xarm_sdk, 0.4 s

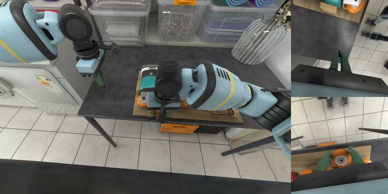R 438 -39 778, 0 1 -100, -9 100 1, 58. L 519 204 873, -1 0 -100, -100 0 1, 9. Base. Camera 215 5 1207, 58 4 -81, 7 -100 0
right.set_servo_cartesian([438.3, -38.8, 778.3, 179.2, -0.2, -174.8])
right.set_gripper_position(450)
left.set_servo_cartesian([518.9, 203.6, 873.0, 179.6, -0.2, -89.7])
left.set_gripper_position(67)
base.move(0.0, 0.0, 0.0)

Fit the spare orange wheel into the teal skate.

right.set_servo_cartesian([441.9, -38.6, 778.1, 179.2, -0.1, -174.8])
right.set_gripper_position(398)
left.set_servo_cartesian([518.7, 203.7, 873.2, 179.6, -0.2, -89.7])
left.set_gripper_position(0)
base.move(-0.1, -0.2, 0.0)
